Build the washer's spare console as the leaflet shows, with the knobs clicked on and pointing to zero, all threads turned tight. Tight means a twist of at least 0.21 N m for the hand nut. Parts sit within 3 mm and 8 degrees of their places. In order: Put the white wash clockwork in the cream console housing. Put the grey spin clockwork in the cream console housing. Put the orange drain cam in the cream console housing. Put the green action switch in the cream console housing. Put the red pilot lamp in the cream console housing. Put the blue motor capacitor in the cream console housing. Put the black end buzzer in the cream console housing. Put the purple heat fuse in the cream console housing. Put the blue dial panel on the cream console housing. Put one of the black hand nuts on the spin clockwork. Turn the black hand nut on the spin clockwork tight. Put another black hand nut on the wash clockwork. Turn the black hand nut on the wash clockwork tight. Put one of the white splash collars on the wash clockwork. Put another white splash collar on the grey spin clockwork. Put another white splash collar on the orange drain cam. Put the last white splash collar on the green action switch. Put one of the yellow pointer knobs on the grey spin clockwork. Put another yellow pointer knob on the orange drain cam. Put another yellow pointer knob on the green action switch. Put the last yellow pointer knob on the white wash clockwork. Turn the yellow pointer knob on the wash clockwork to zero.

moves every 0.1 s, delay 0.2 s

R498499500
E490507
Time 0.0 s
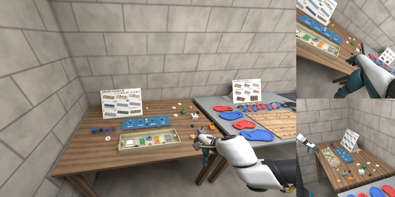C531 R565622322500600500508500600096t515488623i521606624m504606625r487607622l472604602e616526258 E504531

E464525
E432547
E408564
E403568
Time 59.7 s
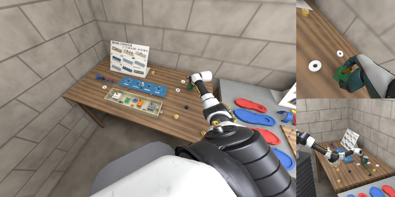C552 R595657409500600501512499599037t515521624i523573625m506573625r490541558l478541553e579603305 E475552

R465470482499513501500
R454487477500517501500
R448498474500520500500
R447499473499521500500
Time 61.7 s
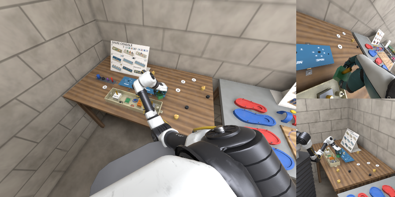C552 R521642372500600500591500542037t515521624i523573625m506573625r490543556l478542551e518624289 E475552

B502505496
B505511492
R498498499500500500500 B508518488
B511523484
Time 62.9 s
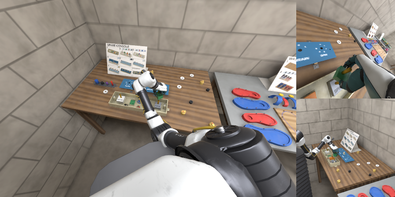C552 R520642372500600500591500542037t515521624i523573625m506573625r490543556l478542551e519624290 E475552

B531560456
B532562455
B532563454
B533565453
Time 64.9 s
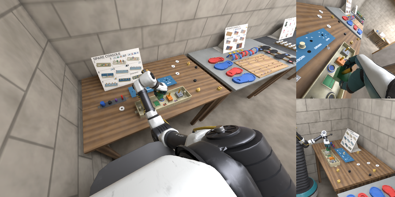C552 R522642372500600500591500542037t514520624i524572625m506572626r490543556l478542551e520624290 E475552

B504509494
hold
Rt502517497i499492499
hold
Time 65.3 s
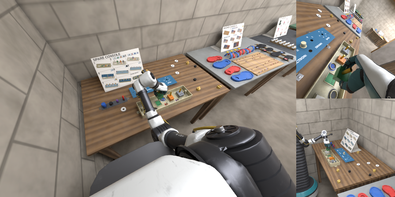C552 R522642372500600500591500542037t514520624i524572625m506572626r490543556l478542551e519624289 E475552

hold
hold
hold
hold
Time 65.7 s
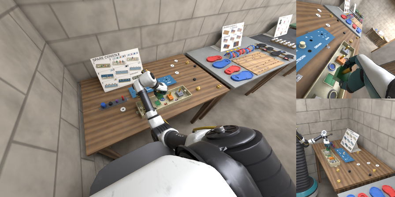C552 R521642372500600500591500542037t514520624i524572625m506572626r490543556l478542551e517624289 E475552

hold
hold
R499510500
R498519501
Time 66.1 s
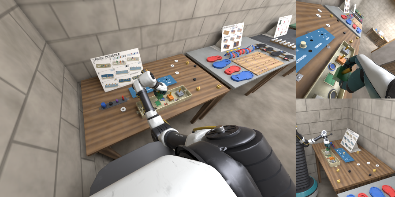C552 R521642372500600500591500542037t514520624i524572625m506572626r490543556l478542551e518624289 E475552

R499515500
hold
hold
R499498499
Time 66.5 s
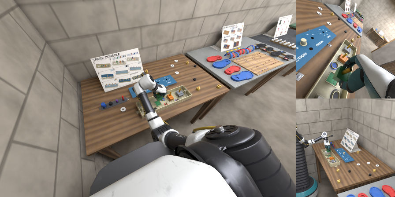C552 R521648372500600500591500542037t514520624i524572625m506572626r490543556l478542551e518625288 E475552

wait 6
Rt503517496i499492498
hold
hold
hold
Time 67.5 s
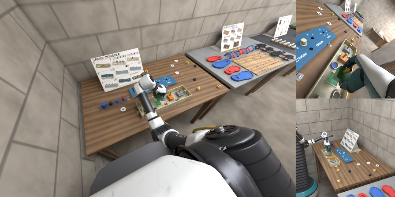C552 R521648372500600500591500542037t515520624i524572625m506572626r490543556l478542551e518625288 E475552

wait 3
Rt500517496
hold
hold
R501510498500498500500
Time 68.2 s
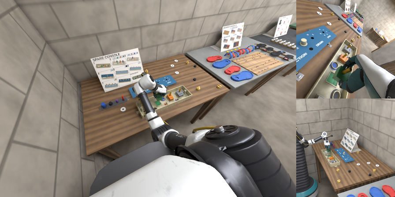C552 R521648372500600500591500542037t516520624i524572625m506572626r490543556l478542551e518625288 E475552

R501522498500497500500
R501528498
R500527499
R500522499
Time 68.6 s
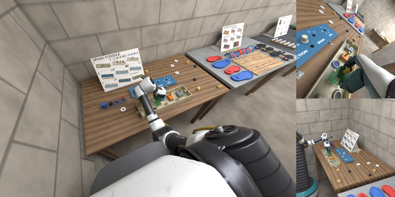C552 R521653372500600499590500544037t515520624i524572625m506572626r490543556l478542551e520626286 E475552

R500517499
R499510499
R499507499
R499505499
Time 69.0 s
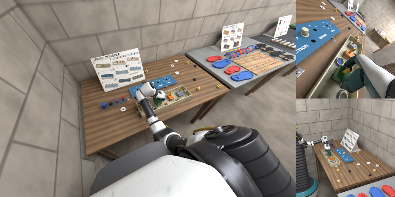C552 R521664372500600499590500544037t515520624i524572625m506572626r490543556l478542551e521627285 E475552

R500504499
R500502499
hold
hold
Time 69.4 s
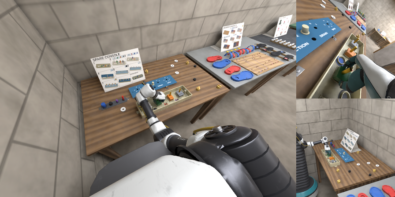C552 R521667372500600500590500544037t515520624i524572625m506572626r490543556l478542551e521627284 E475552

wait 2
R499498499t500509499i499496499m500496499
R499497499t501500500i500499500m500499500
Rt500498500i500502500m500502500
Rt500497500i500504500m500504500
hold
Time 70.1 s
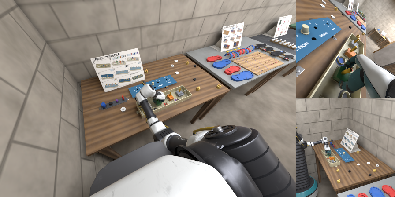C552 R521667372500600500590500544039t516518624i523573625m506573626r490543556l478542551e521627284 E475552

Ri500501500
Ri500501500m500501500r500500503l500498504
Rr500499504l500499503
Rr500498507l501498505
R499490498r500499504l501500503
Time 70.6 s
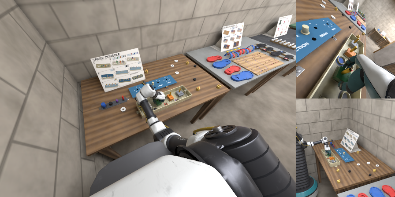C552 R521666372500600500590500544045t515516624i523576625m506576626r490543556l478542551e521627284 E475552

R499476498r500501503l500500503
R499461499501498500500t500512500i500489500m500489499r500499504l500499504
R499451500500497500500t500505499i500499500m500497499r500499503l501499503
R497454503500491500500t500503500i500497500m500496500
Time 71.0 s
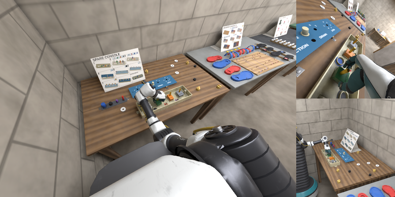C552 R521662372500600500590500544045t515516624i523577625m506577626r490541563l478540557e520627284 E475552

R495467507500483500500t500503500i500495500m500495500
R494481509500476499500t500503500i500496500m500496500
R493488511500472499500t500504500i500495500m500496500
R493493512500470500500i500499500m500499500
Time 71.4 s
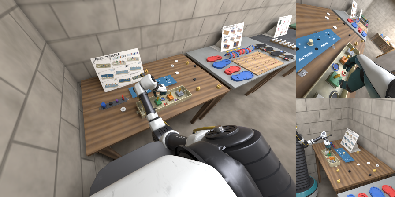C552 R520645374500600500583500556032t515523624i523571625m506570625r490540566l479539560e519626287 E475552

R492495512500469500500t500508498i500496499m500496499r500500499l500500499
R491497511500469500500t500502500i500499500m500499500r501500500l500501500
R490498511501469500500t500507499i500496500m500496499r500500499l500500499
R487499509501470500500t500500501i500500501m500499500r500500501l500500501
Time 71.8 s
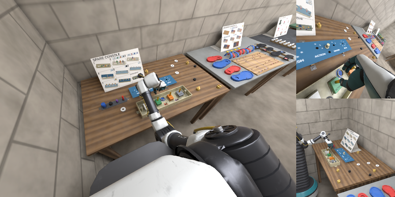C552 R517642379500600500552500585023t515528624i523566625m506566625r490540566l479539559e523626287 E475552

R483498508500470500500t500498500m500501500
R479498506500470501500t500496501
R475498505500470501500m500502501
R471499503500470500500
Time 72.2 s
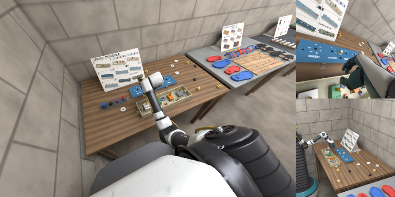C552 R513642383501600500515500599017t515532624i523564626m506563625r490540566l479539559e528627289 E475552

R467499502500470500500
R463498499500470501500
R459498498500470501500
R455498496501470500500
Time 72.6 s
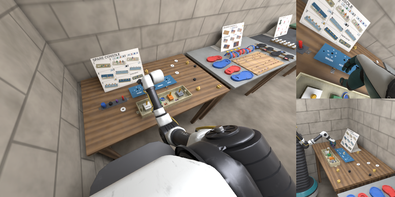C552 R500642386501600500467501594022t515528625i523565626m506566626r490540566l479539560e527625293 E475552

R452498495501470500500
R448498493500469501500
R447498492500469501500
R448498492500470500500
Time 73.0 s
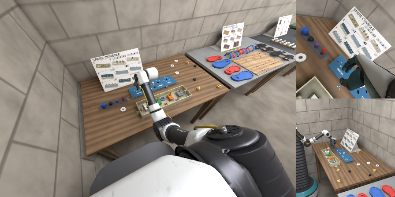C552 R482642385501600501430500571022t515528625i523565626m506566626r490540566l479539560e519621297 E475552

R448498492500471500500
R453501493500474500500
R459505494500477500500
R471512495500483500500
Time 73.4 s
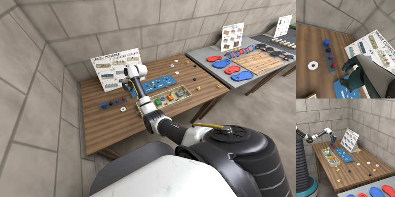C552 R460642382501600500406500534022t515528625i523565626m506566626r490540566l479539560e507611303 E475552

R483520497500490501500
R493520498501496501500
R498510498
R499501498
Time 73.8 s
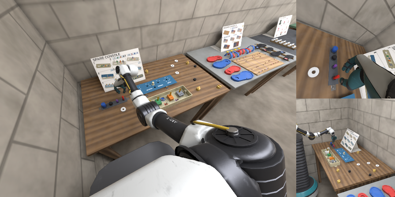C552 R447648380501600500400501509022t515528625i523565626m506566626r490540566l479539560e501603308 E475552

R499498498500500500500
hold
hold
hold
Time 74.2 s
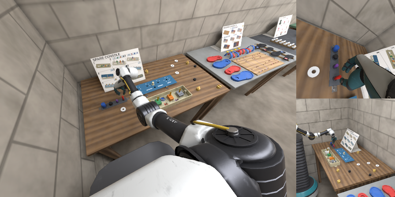C552 R446651380500600500400500508022t515528625i523565626m506566626r490540566l479539560e500603308 E475552

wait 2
R499509502
R499519504
R499525503
R500525501t500506500i500494500m500494500
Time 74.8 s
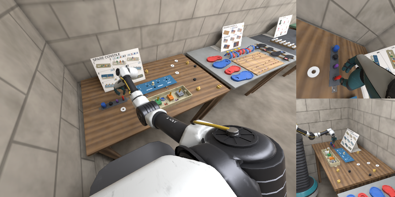C552 R446653381500600500400500508022t515528625i523565626m506566626r490540566l479539560e500602309 E475552

R500521500500500500500
R500515499t500506500i500493500m500494500
R499507498t500505500i500493500m500494500
Rt500505500i500493500m500494500
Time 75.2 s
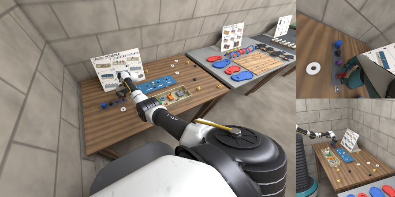C552 R446663382500600500400500508014t515532625i524561626m506561626r490540566l479539560e501599311 E475552

Rt500500499i500494499m500494499
R500499498t500505498i499497498m500498498r500500499l500500499
Rt501510497i499496498m500498498r500500497l501500497
Ri499498499
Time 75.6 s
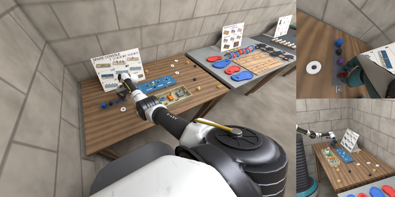C552 R446665382500600500400500508006t515534625i524555627m506556626r490540566l479539560e500598312 E475552

Ri499497499r500500497l501500497
Rt501508498i499495499r500500497l500500497
hold
Ri499495498m499496498r500500497l500500498
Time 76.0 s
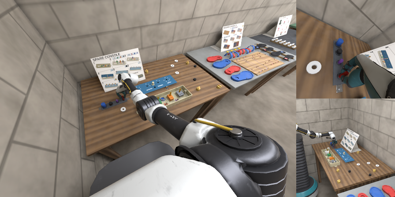C552 R446666382500600500400500508005t515536624i524555626m507557625r490540563l479539557e500598312 E475552

hold
R500494499r500501498l500501498
R500487499
R499480499
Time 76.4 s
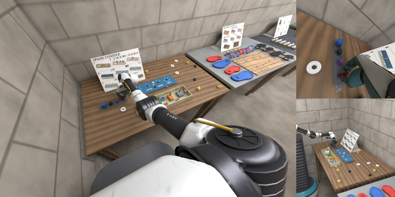C552 R446666382500600500400500508005t515536625i524555626m506556625r490540560l479539554e500598312 E475552

R499475498r500501499l500501499
R501467498
R503458498
R514459497
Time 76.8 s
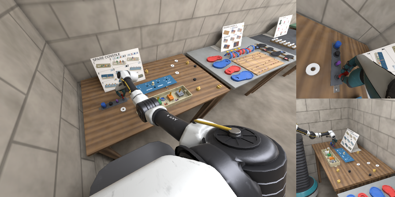C552 R446659382500600500400500508004t515536624i524555626m506556625r490541558l478540553e500600310 E475552

R532469495500499500500
R547483493500498500500
R553492492499497500500
R555498491
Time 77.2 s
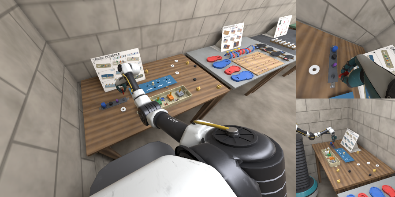C552 R450645381500600500400500508004t515536624i524555626m506556625r490542558l478541552e504605308 E475552

R555500492499498500500
R555500492500497500500
R555499492
R554499491499498499500
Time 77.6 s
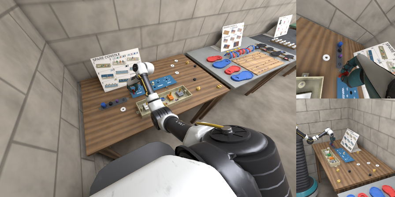C552 R475642378500600500400500504004t515536624i524555626m506556625r490542558l478541552e520614306 E475552

R554499491499498499500
R554499492500497500500
R554499492
R554498492499498500500
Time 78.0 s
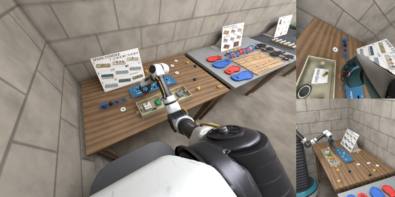C552 R498642375500600500400500501004t515536624i524555626m506556625r490542558l478541552e542618305 E475552

R554498492499498500500
R553501492500497500500m500497499r499501499
R551505492
R539511493500498500500
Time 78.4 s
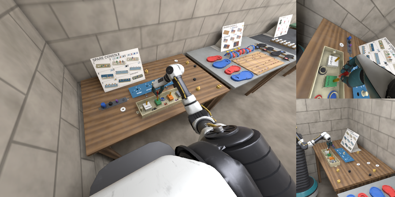C552 R520642372500600500400500498004t515536624i524555626m506556625r490542558l478541552e567613303 E475552

R523520496
R508520498
R501511499
hold
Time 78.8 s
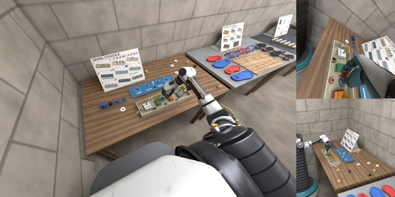C552 R537648370500600501400500495004t515536624i524555626m506556625r490543557l478541552e583606299 E475552

hold
hold
hold
hold
hold
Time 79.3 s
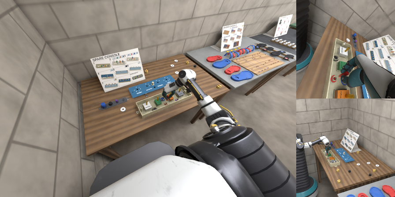C552 R538651370500600500400500495004t515536624i524555626m506556625r490543557l478541552e582607298 E475552

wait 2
R499510499
R500521499
R500523499
R499519499
R499513499
